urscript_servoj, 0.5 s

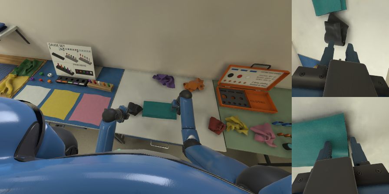R joints -5 13 83 5 -96 2, 517 -155 822, -1 8 -100, 7 -99 -9, 46. L joints 2 -24 136 10 -83 -109, 379 187 934, 48 -16 -86, -82 27 -50, 30. Torso joints 727. Base. Head 10 58. Camera 98 12 1638, 52 9 -85, 17 -98 0
servoj([-0.0943, 0.2353, 1.4456, 0.0857, -1.6790, 0.0362]) # right
rq_move(131) # right
servoj([0.0349, -0.4261, 2.3718, 0.1755, -1.4483, -1.8997]) # left
rq_move(173) # left
set_torso([0.727])
set_base([0.000, 0.000, 0.0000])
set_head([0.1738, 1.0131])

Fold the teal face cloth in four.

servoj([-0.0938, 0.2369, 1.4119, 0.0859, -1.6456, 0.0320]) # right
servoj([0.0342, -0.4232, 2.3696, 0.1750, -1.4497, -1.8988]) # left
set_head([0.1757, 1.0131])
